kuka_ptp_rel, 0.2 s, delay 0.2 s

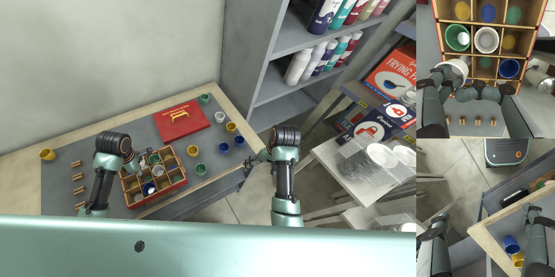R joints -1 -5 112 -6 -111 -92, 401 -216 971, 0 0 -100, 0 100 0, 126, tips 0 -75 146, 12 74 147, -12 74 147. L joints -10 15 120 16 -110 38, 355 285 977, 0 0 -100, -86 -50 0, 15, tips 0 -27 100, 12 -68 146, -12 -49 146. Torso joints 892. Base. Camera 121 3 1639, 52 2 -85, 4 -100 0

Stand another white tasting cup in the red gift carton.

R: PTP_REL {A1 -0.02, A2 -0.14, A3 0.05, A4 -0.18, A5 -0.02, A6 -0.07}
L: PTP_REL {A1 -1.01, A2 0.25, A3 -0.34, A4 0.02, A5 2.21, A6 -0.54}
L: GRIP(15.0)
